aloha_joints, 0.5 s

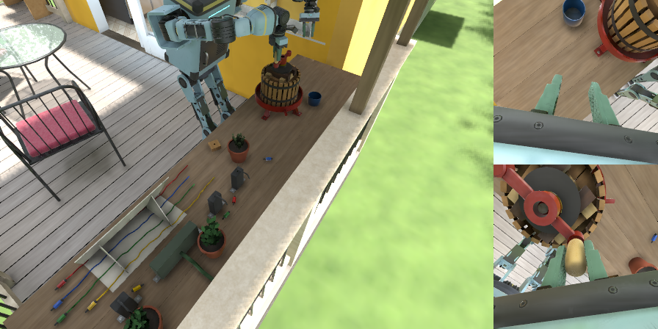R joints 118 4 -98 80 -75 85 15, 461 49 370, 1 2 -100, 87 -49 0, 25. L joints 88 85 -75 102 -77 69 -36, 445 451 319, 27 -33 -90, -77 -64 0, 40. Torso joints 493. Base. Camera 1121 -1160 1168, -36 51 -78, 82 58 0
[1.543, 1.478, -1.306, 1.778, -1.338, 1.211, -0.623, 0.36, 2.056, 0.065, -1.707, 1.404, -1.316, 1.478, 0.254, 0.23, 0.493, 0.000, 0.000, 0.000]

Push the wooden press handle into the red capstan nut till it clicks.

[1.541, 1.476, -1.308, 1.775, -1.338, 1.211, -0.625, 0.36, 2.052, 0.061, -1.709, 1.395, -1.316, 1.478, 0.249, 0.47, 0.493, 0.000, 0.000, 0.000]
